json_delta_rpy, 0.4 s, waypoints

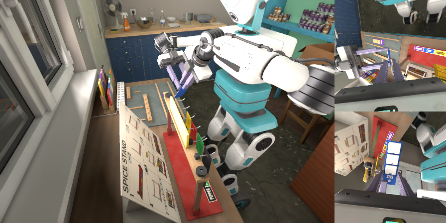R 356 19 274, -18 80 -57, -98 -22 0, 49. L 368 51 296, 13 -55 -83, -17 81 -56, 17. Base. Camera 605 701 664, -19 -78 -60, -97 26 -3

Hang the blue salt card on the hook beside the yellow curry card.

{"right": {"position": {"x": 0.2, "y": 0.1, "z": -0.2}, "rotation": {"roll": -0.1, "pitch": 0.1, "yaw": -0.1}, "grip": 0.37}, "left": {"position": {"x": -0.1, "y": 0.6, "z": -0.2}, "rotation": {"roll": -0.7, "pitch": 0.0, "yaw": -0.3}, "grip": 0.09}}
